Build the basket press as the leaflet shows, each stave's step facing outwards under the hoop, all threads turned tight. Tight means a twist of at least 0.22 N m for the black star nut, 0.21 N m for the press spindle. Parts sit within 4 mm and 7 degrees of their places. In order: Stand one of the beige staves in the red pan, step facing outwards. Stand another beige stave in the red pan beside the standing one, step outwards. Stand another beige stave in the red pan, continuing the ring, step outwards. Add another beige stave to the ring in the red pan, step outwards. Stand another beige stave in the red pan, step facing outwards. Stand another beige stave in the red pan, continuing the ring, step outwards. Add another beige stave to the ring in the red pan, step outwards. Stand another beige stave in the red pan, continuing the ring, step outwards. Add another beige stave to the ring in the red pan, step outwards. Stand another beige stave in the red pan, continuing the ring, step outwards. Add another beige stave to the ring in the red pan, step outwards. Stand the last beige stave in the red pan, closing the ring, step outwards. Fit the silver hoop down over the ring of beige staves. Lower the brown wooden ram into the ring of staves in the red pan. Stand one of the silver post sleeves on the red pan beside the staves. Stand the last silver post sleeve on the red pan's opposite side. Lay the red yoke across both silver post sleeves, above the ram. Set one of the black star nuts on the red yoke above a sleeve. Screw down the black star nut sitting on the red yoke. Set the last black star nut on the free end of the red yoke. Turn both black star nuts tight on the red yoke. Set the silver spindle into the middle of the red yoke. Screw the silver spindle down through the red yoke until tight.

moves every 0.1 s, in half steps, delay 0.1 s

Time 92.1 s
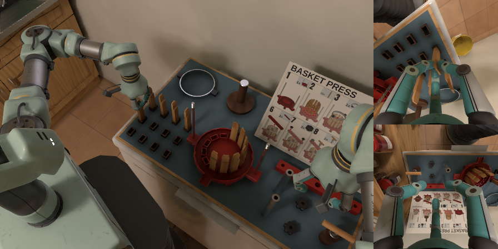C558 R565652308500600500457500590044t500470646i526515646m474515647e552613241 L449712407500600500416500555005t500513648i508495648m493495647e381655424

L509444484500514500500
L525426465500532500500
L549422430500566500500
L574428399500598500500
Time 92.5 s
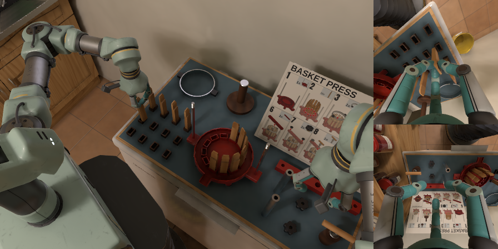C558 R565652308500600500457500590044t500470646i526515646m474515647e552613241 L452703403500600500425500566005t500513648i508495648m493495647e386651425

L591442372500624500500
L603454358500636500500
L609464354500642500500
L613470356500644500500
